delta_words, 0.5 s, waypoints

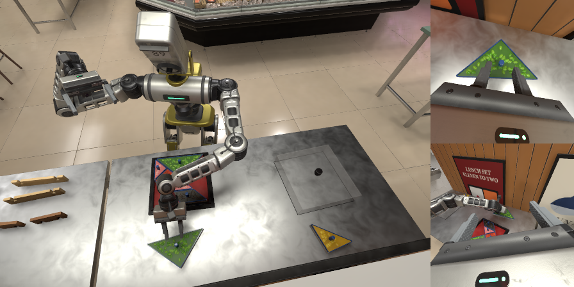R -395 475 496, 57 26 -78, -75 -20 -62, 110. L -166 835 177, 8 77 -64, -99 0 -12, 44. Base. Camera 1782, -1 81 58, 100 1 0

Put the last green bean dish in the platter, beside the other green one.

R right 0 L right 4 down 42 near 27 tipaway 0 B500500500
